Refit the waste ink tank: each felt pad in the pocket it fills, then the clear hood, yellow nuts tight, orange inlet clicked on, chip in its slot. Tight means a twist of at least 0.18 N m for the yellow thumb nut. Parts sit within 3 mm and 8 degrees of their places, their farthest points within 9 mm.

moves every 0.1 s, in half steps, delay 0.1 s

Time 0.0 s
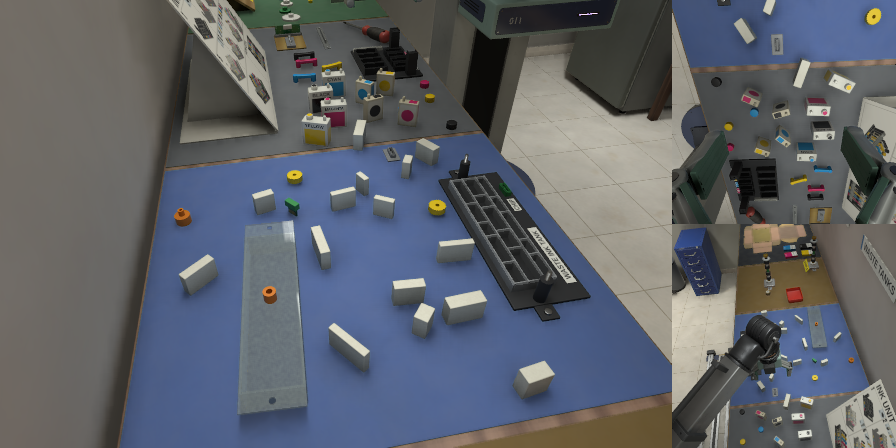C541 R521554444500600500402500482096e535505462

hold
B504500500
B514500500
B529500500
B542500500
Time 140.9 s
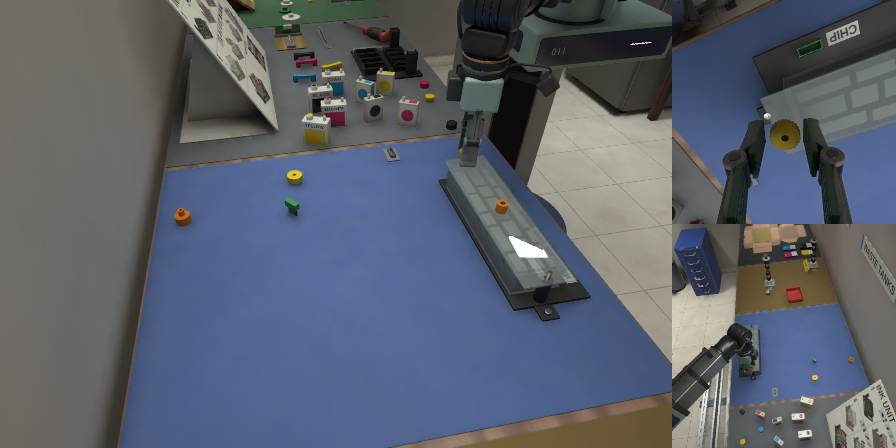C541 R554601409500600500495500400035e568546429

R500500500500364500488
R500500500500442500500
R500500500500530500500
R500500500500600500500
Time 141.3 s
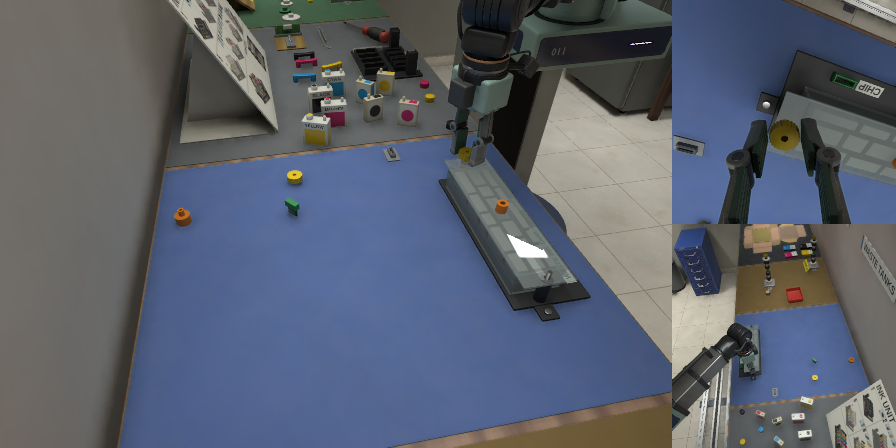C541 R554601409500600500551500414026e568546429

R498500501500634500500
R498500501500644500500
R498500501500648500496
R498500501500650500500
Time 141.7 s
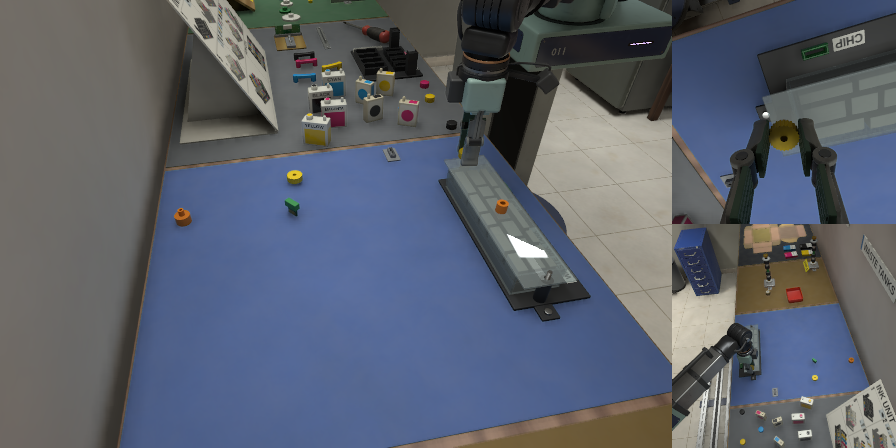C541 R554601409500600500485500401025e568546429

R498500501500650500500
R500500503500650500500
R500500503500650500500
R500500503500650500500
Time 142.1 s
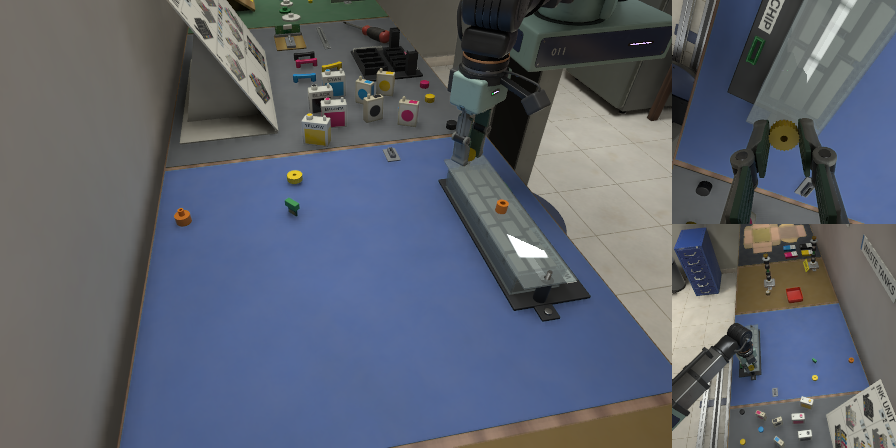C541 R554601408500600499417500444025e568546429

R500500503502650499500
R500500503502650499500
R500500503502650499500
R500500503502650499500
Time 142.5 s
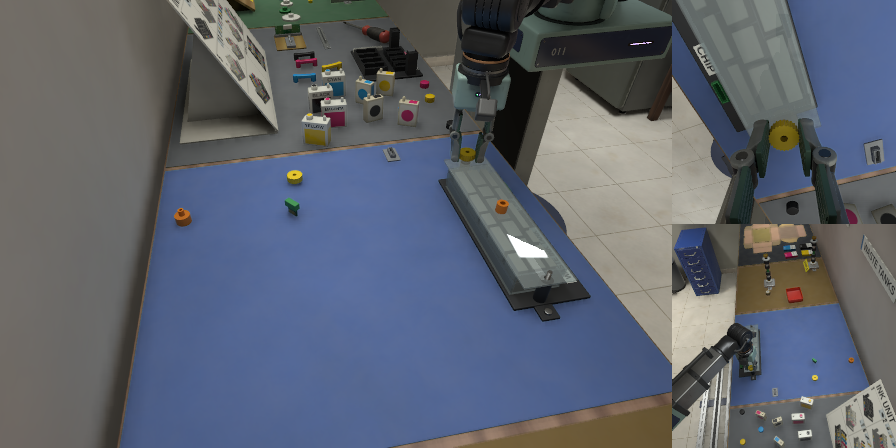C541 R554601408500600499403500522025e568546429

R500500503502650499500
R500500503502652499500
R501500502500652500500
R501498502500650500500
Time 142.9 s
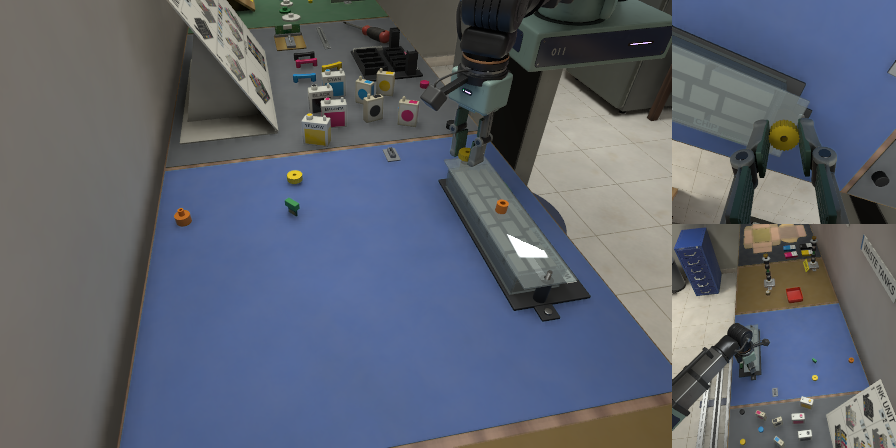C541 R554601408500600500450500587025e568546429

R501498502500650500500
R501498502500650500500
R501498502500650500500
R501498502500650500500
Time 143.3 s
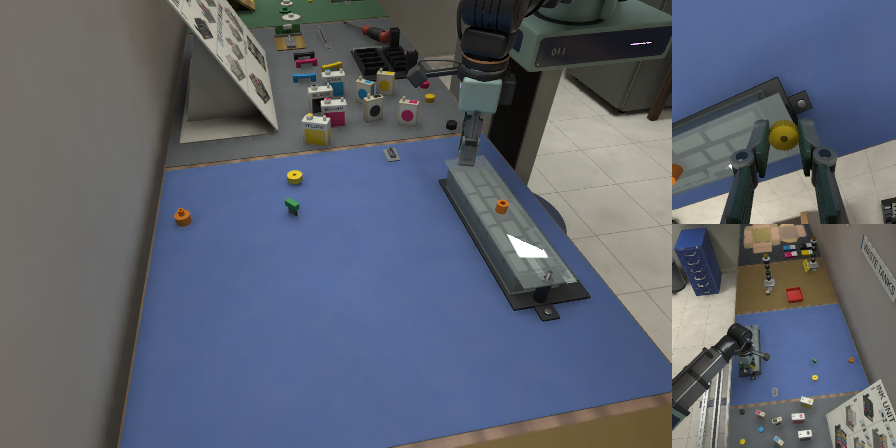C541 R554601409500600500530500595025e568546429

R501498502500650500500
R501498502500650500500
R501498502500650500500
R501498502500650500500
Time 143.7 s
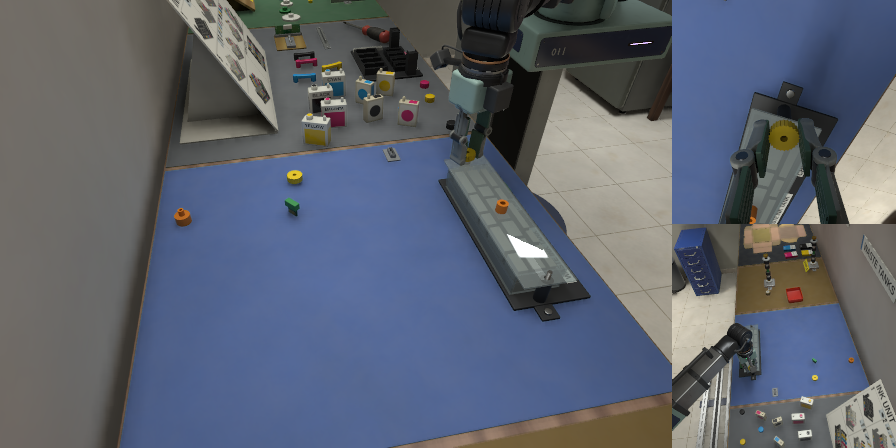C541 R554601409500600500590500543025e568546429

R500498500500644500500
R500498500500606500500
hold
hold
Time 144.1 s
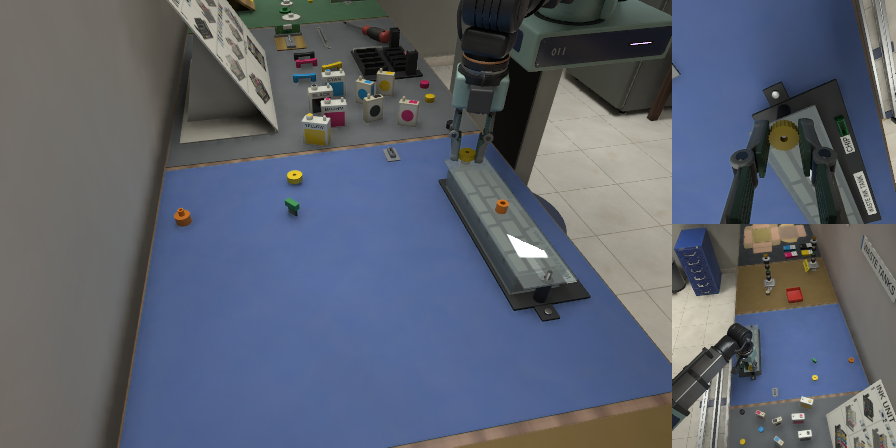C541 R554601409500600500597500474025e568546429

hold
hold
hold
R500498500500456500510
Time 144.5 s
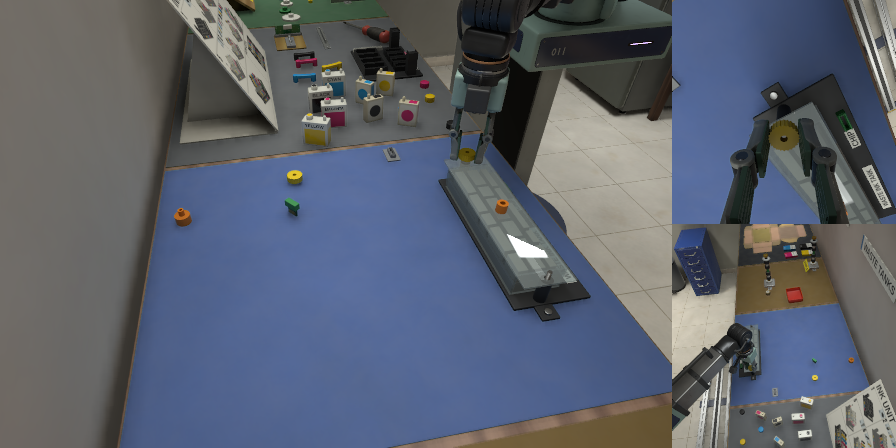C541 R554601409500600500595500468025e568546429

R500498500500410500500
R500498500500372500500
R500500500500356500500
R500500500500352500500
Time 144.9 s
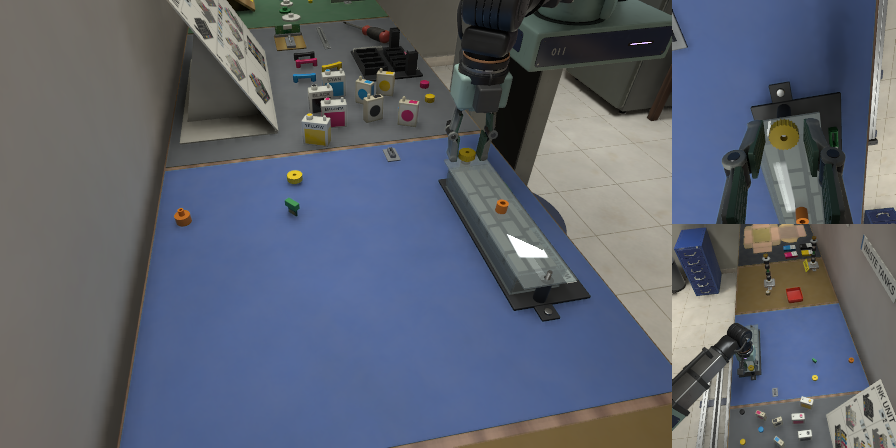C541 R554601409500600500599500514036e568546429

R500500500500350500500
R500500500500350500500
R500500500500350500500
R500500500500350500500
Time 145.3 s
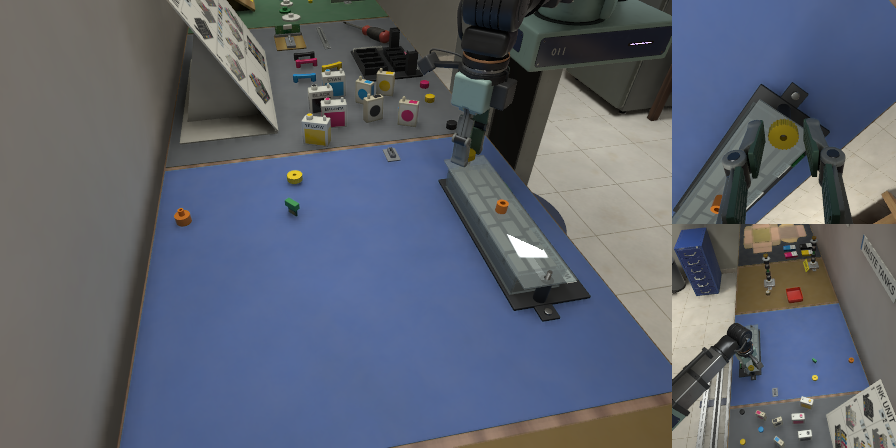C541 R554601409500600500557500582035e568546429

R500500500500350500500
R500500500500350500500
R500500500500350500500
R500500500500350500500
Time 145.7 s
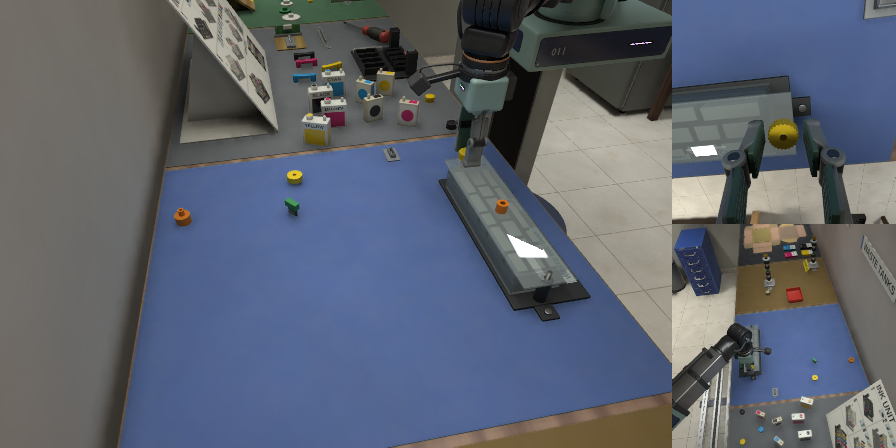C541 R554601409500600500479500598035e568546430

R500500500500350500500
R500500500500350500500
R500500500500350500500
R500500500501350502500
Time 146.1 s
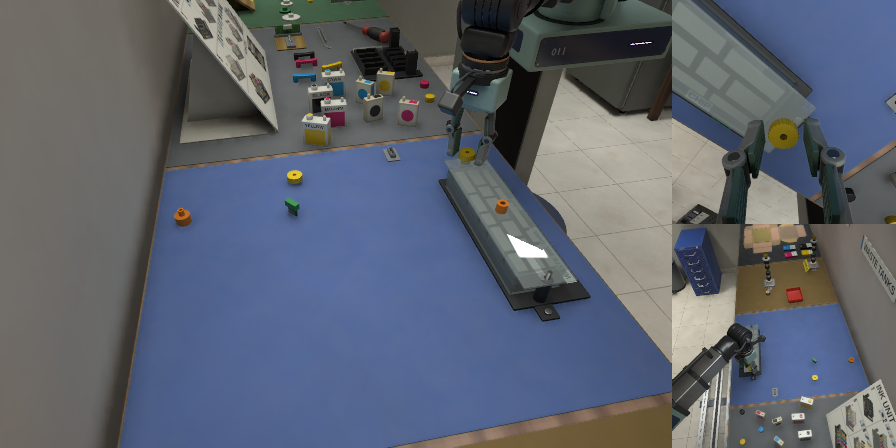C541 R554601409500600500414500551035e568546430

R500500500501350502500
R500500500500350500500
R500500500500350500500
R500500500500350500500
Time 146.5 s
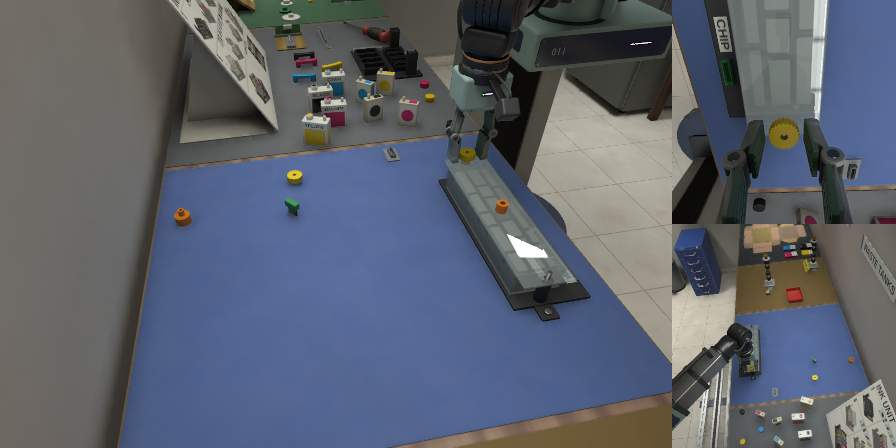C541 R554601409500600500404500472035e568546429

R500500500500350500500
R500500500500350500500
R500500500500350500500
R500500500500350500500
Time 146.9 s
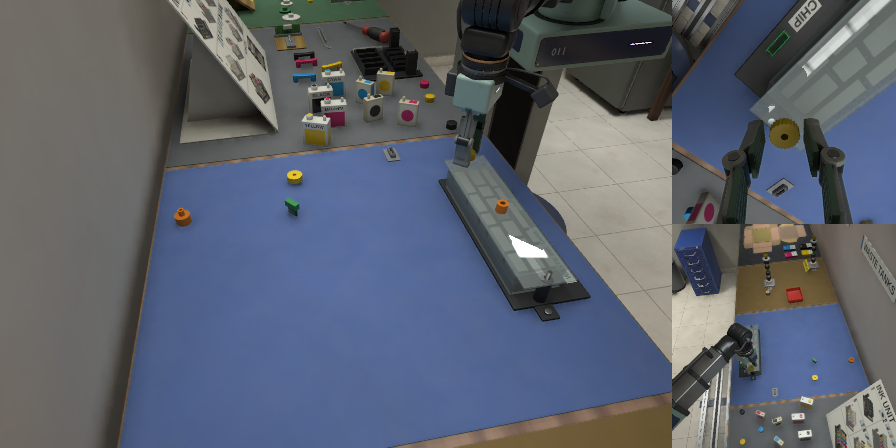C541 R554601409500600500456500410035e568546429

R500500500500350500500
R500500500500350500500
R500500500500364500488
R500500500500440500500
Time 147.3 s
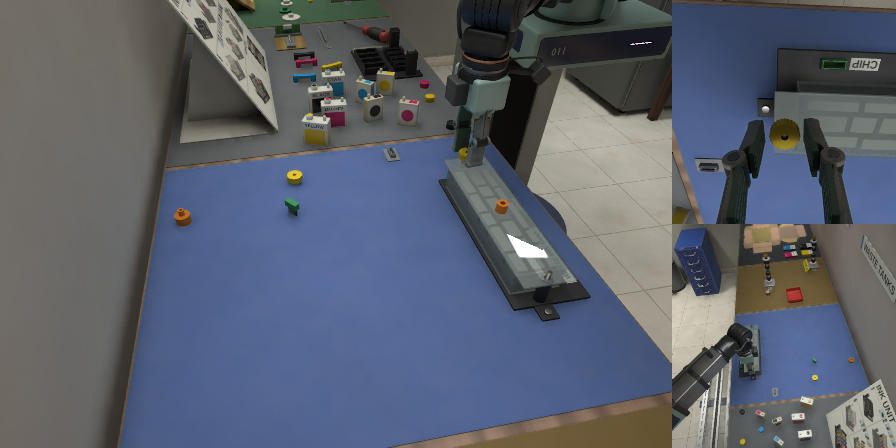C541 R554601409500600500535500406035e568546429

R500500500500530500500
R500500500500600500500
R500500500500634500496
R500500500500644500500
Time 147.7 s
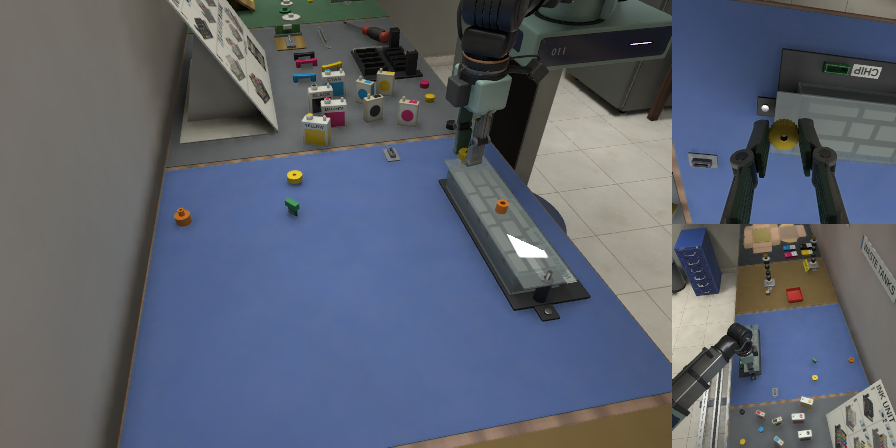C541 R554601409500600500525500403026e568546429

R498500501500648500500
R500500503500650500500
R500500503500650500500
R500500503500650500500
